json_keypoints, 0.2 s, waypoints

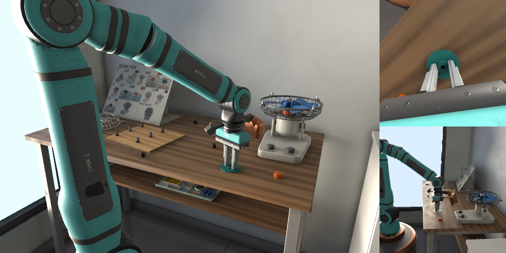R 385 -304 17, 0 0 -100, 70 71 0, 24. Base. Camera -497 -293 441, 94 14 -32, 14 -99 0
{"arm": {"points": [385.7, -304.0, 136.8, 369.9, -319.9, 16.9, 400.9, -288.6, 16.7]}, "base": [0.0, 0.0, 0.000]}

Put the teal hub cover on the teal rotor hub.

{"arm": {"points": [386.5, -304.3, 138.6, 379.1, -312.0, 18.7, 393.3, -297.6, 18.6]}, "base": [0.1, 0.1, 0.000]}
